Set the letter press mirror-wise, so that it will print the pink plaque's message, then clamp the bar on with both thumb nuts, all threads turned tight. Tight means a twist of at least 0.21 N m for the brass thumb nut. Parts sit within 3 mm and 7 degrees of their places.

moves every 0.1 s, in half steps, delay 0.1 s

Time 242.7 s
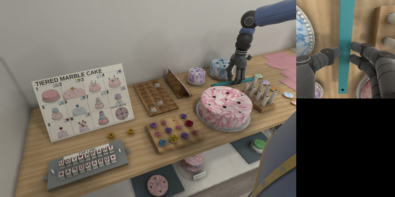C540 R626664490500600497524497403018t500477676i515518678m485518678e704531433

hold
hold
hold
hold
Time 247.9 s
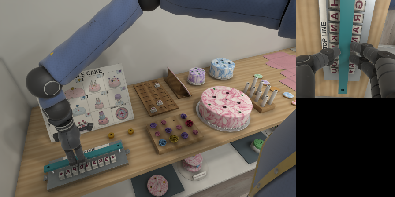C540 R426660355500600500535500406018t500477676i515518678m485518678e499527420

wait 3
R501498497
hold
hold
R501498497
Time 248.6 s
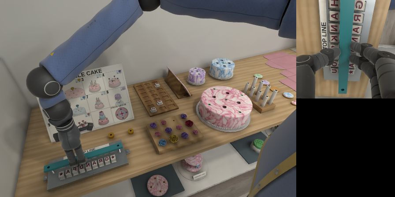C540 R426660355500600500535500406018t500477676i515518678m485518678e500527420

R504504501497502499500
R508510504495502497500
R505508503497502497500
R502504499
R499502498
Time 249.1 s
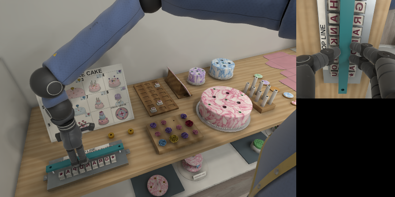C540 R427662356501600497534497406018t500477676i515518678m485518678e501529421

R501502497500500500500
R501504497
R501506497
hold
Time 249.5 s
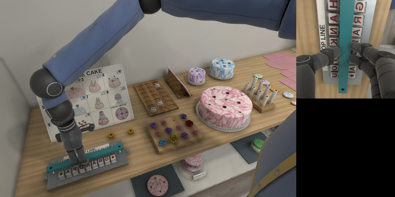C540 R427663356501600497534497406018t500477676i515518677m485518678e501530421

hold
R501500497
R501494497
R501490497
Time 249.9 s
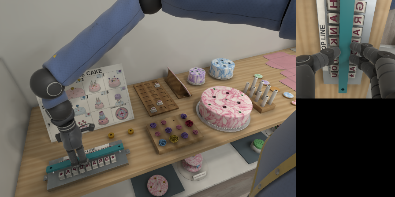C540 R427663356501600497534497406018t500477676i515518677m485518678e500530421

R501486497
R501488497
hold
hold
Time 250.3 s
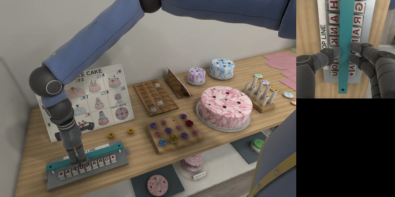C540 R427661356501600497534497406018t500477676i515518677m485518678e501529422

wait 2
R501500497
R501502497e496500499
R499502498
R499502498
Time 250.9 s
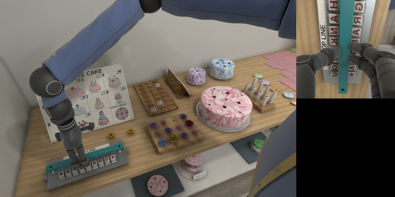C540 R427662356502600497534497406018t500477676i515518677m485518678e501529421

R501502496
R501504497
R499504498
R501504497
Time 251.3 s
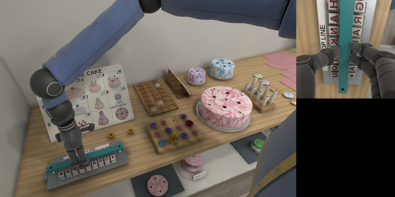C540 R427663356502600497534497406018t500477676i515518677m485518678e500529421

hold
hold
R501498497
R501492497
R501488496
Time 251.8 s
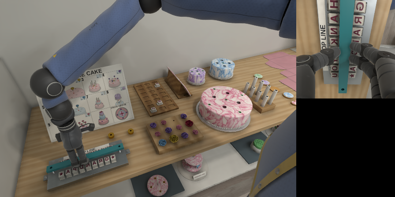C540 R427663356502600497534497406018t500477676i515518677m485518678e500529421

R501484496
hold
hold
hold
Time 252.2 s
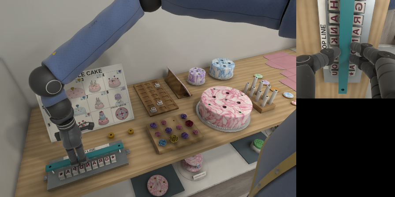C540 R427661356501600497534497406018t500477676i515518677m485518678e501528421

hold
R502500499
R502502499500502500500
R501502497
R501502497
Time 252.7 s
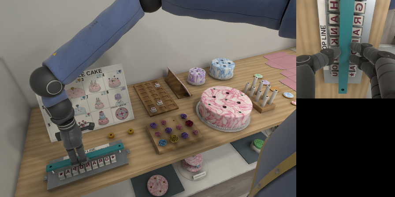C540 R427662356501600497533497406018t500477676i515518677m485518678e501529422

R501502497
R501504497
R501504497
R501506497
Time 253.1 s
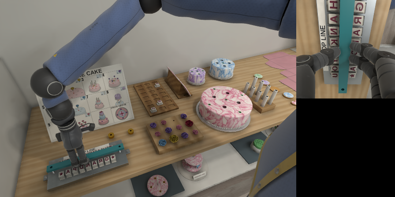C540 R427663356501600497533497406018t500477676i515518677m485518678e501530422

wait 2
R501498497
R501492497
R501488497
R501486496
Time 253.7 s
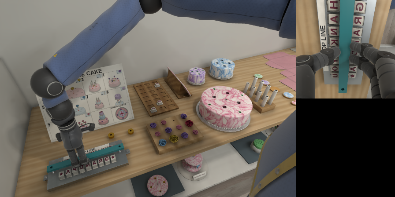C540 R427663356502600497533497406018t500477676i515518677m485518678e501530422

R501488496
hold
hold
hold
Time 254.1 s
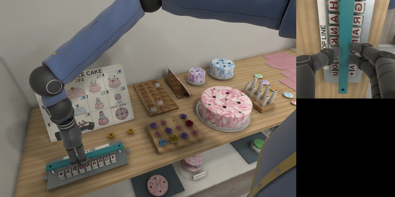C540 R427661356501600497533497406018t500477676i515518677m485518678e501529422

R499500498501500502500
R499502498501498502500
R502504499
R501502497
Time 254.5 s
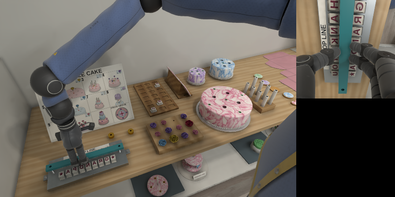C540 R427662356501600497534497406018t500477676i515518677m485518678e501529422

R501502497
R501502497
R501506497
R501506497
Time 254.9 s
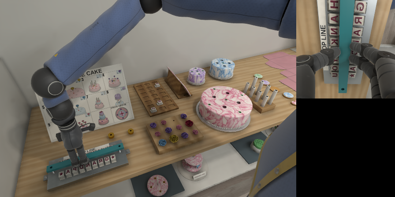C540 R427663356501600497534497406018t500477676i515518677m485518678e501530422

Rt500526489
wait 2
R501498497
R501494497
R501488497
R501486496
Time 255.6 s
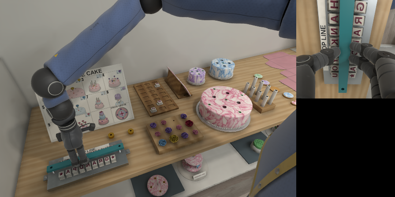C540 R427663356501600497534497406018t500477676i515518677m485518678e501530422

R501488496
hold
hold
hold
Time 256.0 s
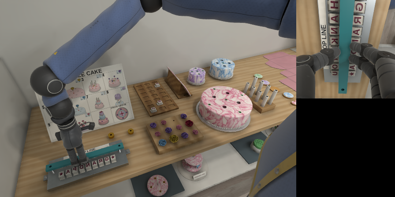C540 R427661356501600497534497406018t500477676i515518677m485518678e501529422

R499500498502500499500
hold
R501502496502502499500
R501502497e496500495
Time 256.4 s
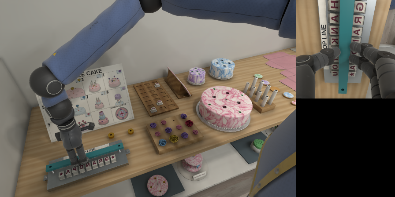C540 R427661356501600498534498406018t500477676i515518677m485518678e501529422

R501502497
R501502497
R501502496
R501506497
